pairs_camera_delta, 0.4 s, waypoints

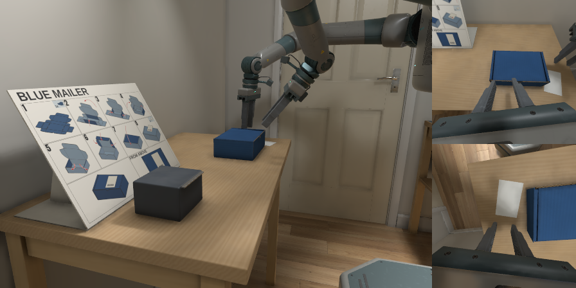R 138 -82 1293, -5 95 30, -56 23 -80, 40. L 175 -79 1011, -58 72 37, 19 -33 93, 46. Base. Camera 1055, 0 -97 -24

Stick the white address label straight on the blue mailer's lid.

R: position x=+1 y=+35 z=+11 rotation rx=-0.1 ry=+0.5 rz=+0.0 | L: position x=+25 y=+1 z=+32 rotation rx=-11.2 ry=+17.0 rz=+11.8 | base forward=+0 left=+0 turn_left=-0.1
